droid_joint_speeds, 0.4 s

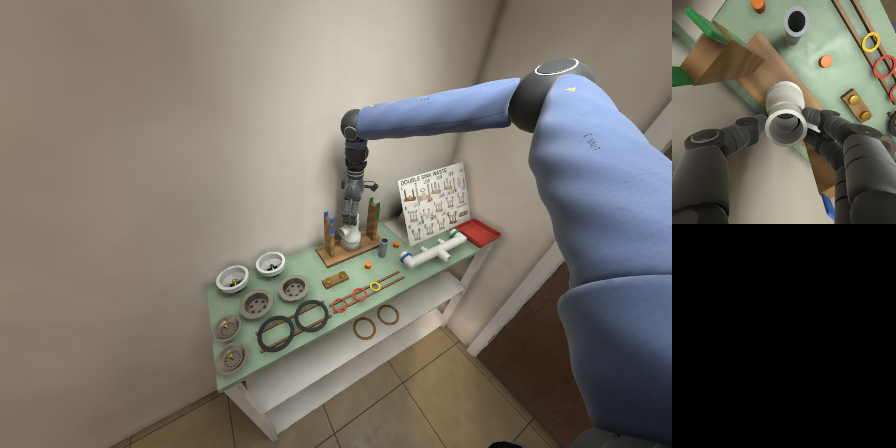R joints 109 29 -117 88 -73 17 -7, 862 -181 176, 0 0 -100, -91 42 0, 41, tips 0 -31 176, 15 32 178, -15 33 178. Torso joints 727. Base. Head -8 38. Camera 144 -17 715, 78 -10 -62, -13 -99 0

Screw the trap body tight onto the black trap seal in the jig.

[-0.14, 0.07, 0.24, -0.01, -0.16, -0.13, 1.80, 0.83, 0.000, 0.000, 0.000, 0.000, 0.000, 0.000, 0.000, 0.000, 0.000, 0.002, 0.000, 0.000, 0.000, 0.00, 0.00]
